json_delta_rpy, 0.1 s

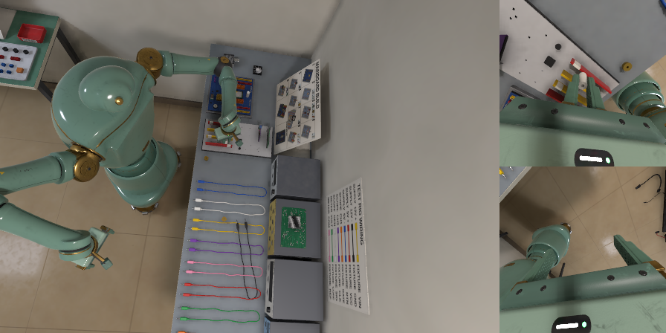R 300 -458 276, 0 0 -100, 0 -100 0, 110. L 491 178 93, 0 0 -100, -69 -72 0, 15. Base. Camera 647 -355 1371, 0 34 -94, 91 40 14

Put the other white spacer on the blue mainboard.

{"left": {"position": {"x": -8.5, "y": 21.4, "z": 3.1}, "rotation": {"roll": 0.0, "pitch": 0.0, "yaw": -0.4}, "grip": 0.09}}
